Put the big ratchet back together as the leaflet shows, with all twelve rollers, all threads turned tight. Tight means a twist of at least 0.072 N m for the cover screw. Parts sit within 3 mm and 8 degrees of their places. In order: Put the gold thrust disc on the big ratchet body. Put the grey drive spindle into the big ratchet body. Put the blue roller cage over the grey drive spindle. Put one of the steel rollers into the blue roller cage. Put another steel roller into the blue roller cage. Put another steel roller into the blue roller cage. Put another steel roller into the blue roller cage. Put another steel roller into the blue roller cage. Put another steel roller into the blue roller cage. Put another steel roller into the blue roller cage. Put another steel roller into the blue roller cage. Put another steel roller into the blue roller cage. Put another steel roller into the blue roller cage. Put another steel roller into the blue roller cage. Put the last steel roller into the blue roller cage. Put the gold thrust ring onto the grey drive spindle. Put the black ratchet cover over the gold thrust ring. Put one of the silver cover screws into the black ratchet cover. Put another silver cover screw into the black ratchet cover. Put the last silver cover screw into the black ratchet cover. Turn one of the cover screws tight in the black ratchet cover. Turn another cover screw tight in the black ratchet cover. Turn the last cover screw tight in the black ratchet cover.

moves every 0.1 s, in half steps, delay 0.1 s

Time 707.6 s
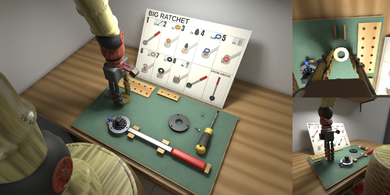C549 R467655388500600501552500585050e457497333

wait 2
R501476491
R500454478
R499440449
R497444415
R497450394
R499454389
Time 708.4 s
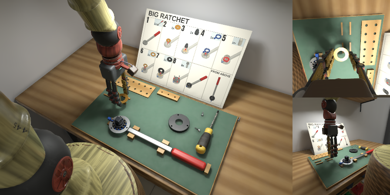C549 R467646379500600501552499585050e455490320

R499464395496500500500
R498478408
R499504438
R500524468
R501524487
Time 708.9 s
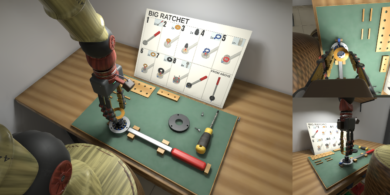C549 R466639356500600501552499585050e452483300

hold
hold
hold
hold
R498498501496500495500
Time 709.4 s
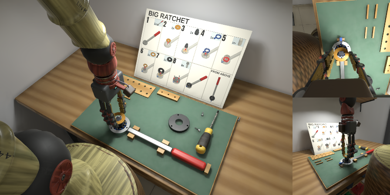C549 R466642354500600500552500585050e453484302

R497498503494500490500
R495498504492500486500
R494498502492500486500
R497502499494500490500
R501506497495500493500
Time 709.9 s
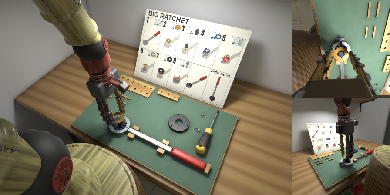C549 R465642355509599495552500585050e451485305

R504506494
R505502496
R505498496
R504498494
hold
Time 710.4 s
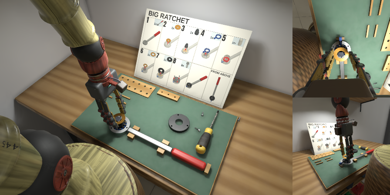C549 R466644355512599492552501585050e451486307

R501500497
R499502498
R497508499
R497510499
R498512501
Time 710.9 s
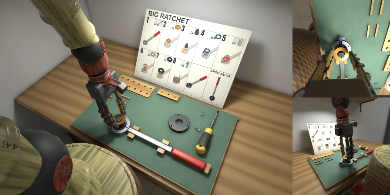C549 R466645355512599492553500585050e451486308

R499512498
R499510498
R501504497
R503500497
hold
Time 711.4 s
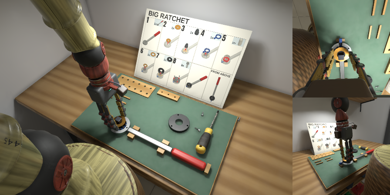C549 R465648355512599492552501585050e451488311

R502498495
R502500495505500507500
R502502495510500513500
R502504495511500517500
R501504497510500515500
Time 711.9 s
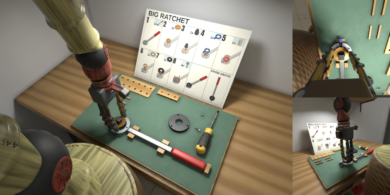C549 R466649355507600495552500585050e453487311

R502502499506500510500
hold
hold
hold
hold
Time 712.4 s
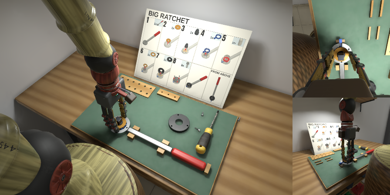C549 R466650355500600500552500585050e455487310

R501498497500500500510
R501498497500500500508
hold
hold
hold
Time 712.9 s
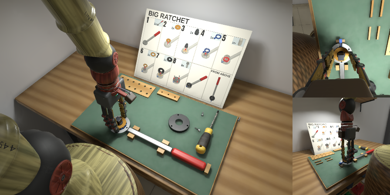C549 R466650355500600500552500585052e455487310

hold
hold
hold
R501468497
R507442497
R540432497
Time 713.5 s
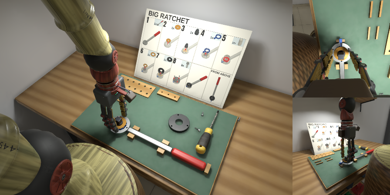C549 R466647355500600500552500585058e455486309

R578452495500500500536
R612482501
R629510500
R637526499
R639526497
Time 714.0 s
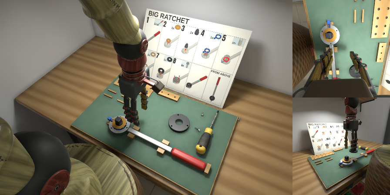C549 R489641355499600500552500585061e460484305

R636524496
R629526494
R599530495
R565532496
R529522497
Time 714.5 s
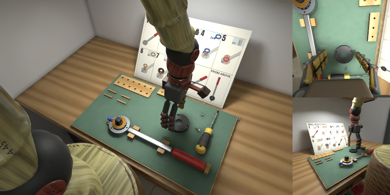C549 R519648355499600500552501585094e479491313

R509508496
hold
hold
hold
hold
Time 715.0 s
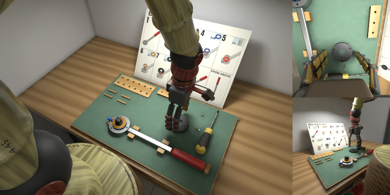C549 R521650355500600500552500585094e482493315

hold
hold
R497496499
hold
hold
hold
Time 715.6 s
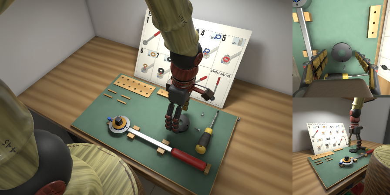C549 R521650355500600500552500585094e481493315

R502502499
R502508499
R502516499501500502500
R500518500
R499520498
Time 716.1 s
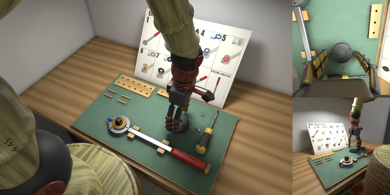C549 R521653356499600500552501585094e483494316

R499518498
R499512496
hold
hold
R499496498500500500474
hold
